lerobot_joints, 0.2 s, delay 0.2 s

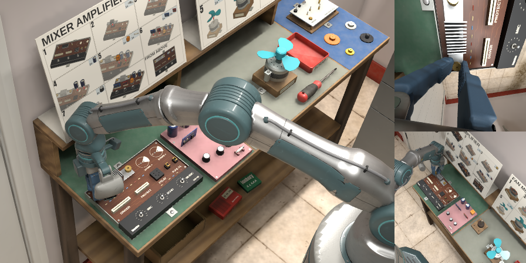R joints -20 67 60 5 60 -51, 661 255 24, -14 3 -99, -92 36 15, 16. Torso joints 249. Base. Camera -41 876 1429, 36 -52 -77, -76 -64 8
{"j1.pos": -20.3, "j2.pos": 67.3, "j3.pos": 59.6, "j4.pos": 5.4, "j5.pos": 60.5, "j6.pos": -51.4, "grip.pos": 18, "t1.pos": 249.0, "forward.pos": 0.0, "left.pos": 0.0, "turn_left.pos": 0.0}

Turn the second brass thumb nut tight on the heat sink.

{"j1.pos": -19.7, "j2.pos": 67.1, "j3.pos": 60.3, "j4.pos": 6.9, "j5.pos": 56.8, "j6.pos": -36.1, "grip.pos": 0, "t1.pos": 248.6, "forward.pos": 0.1, "left.pos": 0.0, "turn_left.pos": 0.0}
